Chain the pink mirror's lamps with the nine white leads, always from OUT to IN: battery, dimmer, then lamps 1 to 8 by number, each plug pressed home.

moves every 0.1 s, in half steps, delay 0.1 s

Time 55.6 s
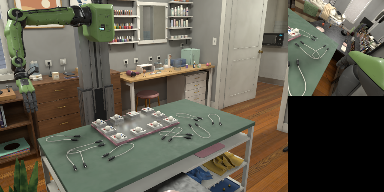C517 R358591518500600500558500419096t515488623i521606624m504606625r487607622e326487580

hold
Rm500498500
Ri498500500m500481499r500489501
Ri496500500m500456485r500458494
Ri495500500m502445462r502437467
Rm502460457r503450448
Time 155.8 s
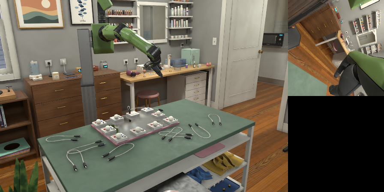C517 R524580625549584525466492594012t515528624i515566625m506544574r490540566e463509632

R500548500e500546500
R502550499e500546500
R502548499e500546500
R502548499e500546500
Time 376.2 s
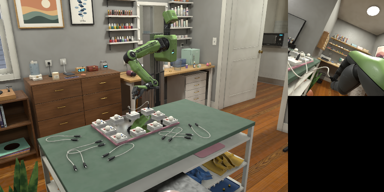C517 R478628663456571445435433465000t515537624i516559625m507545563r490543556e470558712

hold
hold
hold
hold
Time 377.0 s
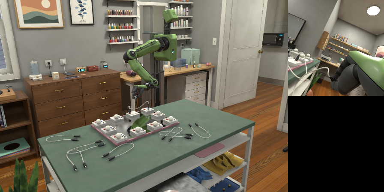C517 R478627662456571445435433465000t515537624i516559625m507545563r490543556e470557712

hold
hold
hold
hold
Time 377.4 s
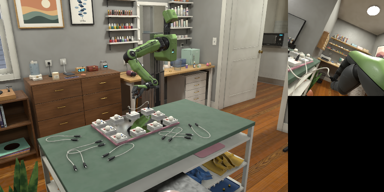C517 R478627662456571445435433465000t515537624i516559625m507545563r490543556e470557712

hold
hold
R500494500
R500484500e500482500
R500468500e500468500
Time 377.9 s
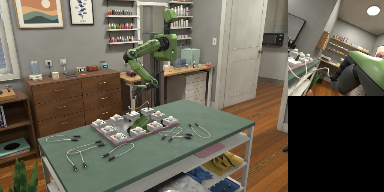C517 R478627662456571445435433465000t515537624i516559625m507545563r490543556e470557712

R501454502e502456499
R501444502e502448496
R500438500e503446495
R498442501e502448496
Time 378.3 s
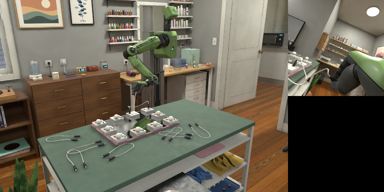C517 R478619662456571444435432466000t515537624i516559625m507545563r490543556e470549712

R498448501e502452499
R498448501e502452499
R499450498e502452499
R499450498e502452499
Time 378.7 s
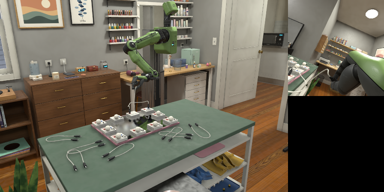C517 R478608663455570444435432466000t515537624i516559625m507545563r490543556e470538712

R498450501e500452500
R498458501e498454501
R498472501e498466501
hold
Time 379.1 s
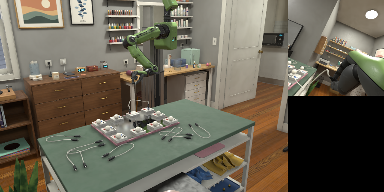C517 R478599663456570444435432466000t515537624i516559625m507545563r490543556e470528712

hold
hold
hold
hold
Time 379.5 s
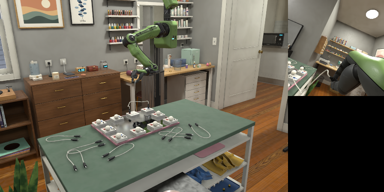C517 R478597663456571445435433465000t515537624i516559625m507545563r490543556e470527712

hold
hold
hold
hold
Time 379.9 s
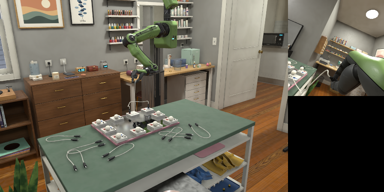C517 R478597663456571445435433465000t515537624i516559625m507545563r490543556e470527712

hold
R500494500e500492500
R500480500e500480500
R500464500e500464500
R501450502e502454499
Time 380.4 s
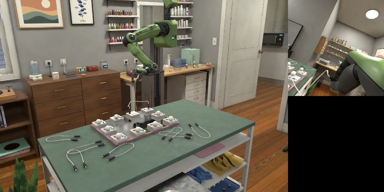C517 R478595662456571445435433465000t515537624i516559625m507545563r490543556e470525712

R501442502e502448496
R500440500e503448495
R498446501e502450496
R498448501e502452499
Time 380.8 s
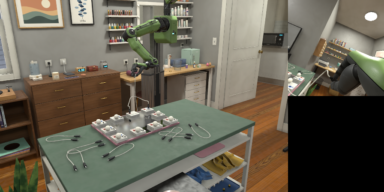C517 R478584662455570444435432466000t515537624i516559625m507545563r490543556e470515712

R498448501e502452499
R498450501e502452499
R500460500e498454501
R500476500e498470501
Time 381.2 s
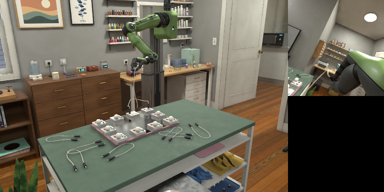C517 R478574663456570444435432466000t515537624i516559625m507545563r490543556e470505712

hold
R500500500
hold
hold
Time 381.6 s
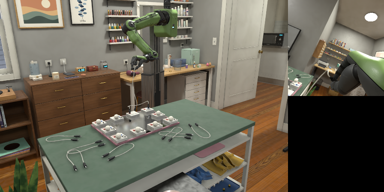C517 R478572662456571445435433465000t515537624i516559625m507545563r490543556e470502712

hold
hold
hold
hold
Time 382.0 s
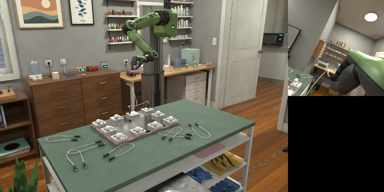C517 R478572662456571445435432466000t515537624i516559625m507545563r490543556e470502712

hold
R500498497500498500500t502512496i502487495
R501496494
R501494492498498501500
R501492486
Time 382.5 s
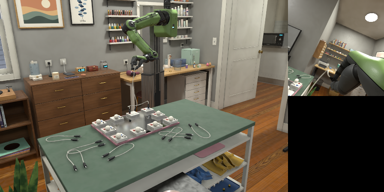C517 R478572662456571444435432465000t515537624i516559625m507545563r490543556e470501712

R500490482497500503500
R501486476494498502500
R504484473493498504500
R503478469492498506500
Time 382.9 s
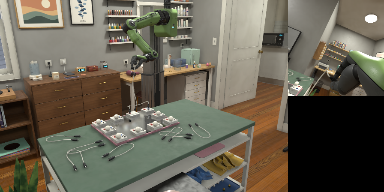C517 R478570658456569442436431466000t515537624i516558625m507545563r490543556e471500711

R503474466491498508500
R502470462489496509500
R502468462489498509500
R502464462488498510500
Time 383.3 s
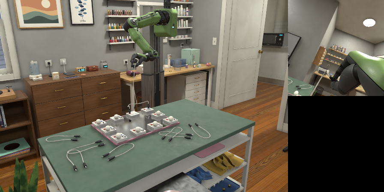C517 R478565651454563438440426469000t515537624i516558625m507545563r490543556e473497707

R502460462485498510500
R504460461485498510500
R505460462486500509500
R506458464488500507500
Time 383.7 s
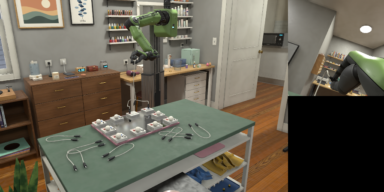C517 R479557643451554432446420475000t515537624i516558625m507545563r490543556e477494704

R506458464487500506500
R508458465487500503500
R509458467486502501500
R509460470486502499500
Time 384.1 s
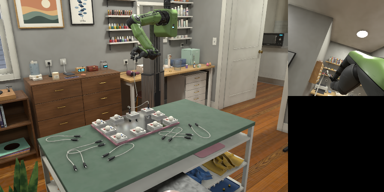C517 R480548635449546427449416483000t515537624i516558625m507545563r490543556e480492701

R508462472486502499500
R505464475487502497500
R506464479486504496500
R506468482488504495500
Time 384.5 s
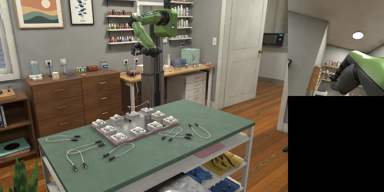C517 R481540629448539424448415491000t515537624i516558625m507545563r490543556e482490699

R505472488489502496500
R504478492492502496500
R502482496493504498500
R502486499494504499500
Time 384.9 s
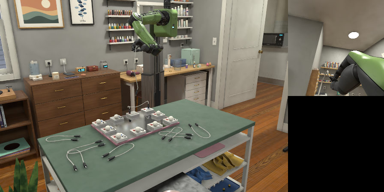C517 R482534625448535422445416499000t515537624i516558625m507545563r490543556e483489699

R503490500494502499500
R503492500
hold
hold
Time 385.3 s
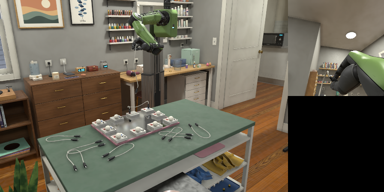C517 R482532625446533422444417503000t515537624i516558625m507545563r490543556e483489699

hold
hold
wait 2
R505500496502498496500
R512500493503496495500
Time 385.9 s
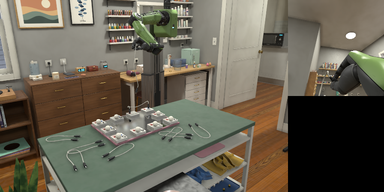C517 R482532625446533422445417503000t515537624i516558625m507545563r490543556e483489699

R521500488504492492500t501511496i502489496
R530500483505488491500
R539500478508486488500
R548498476510484487500
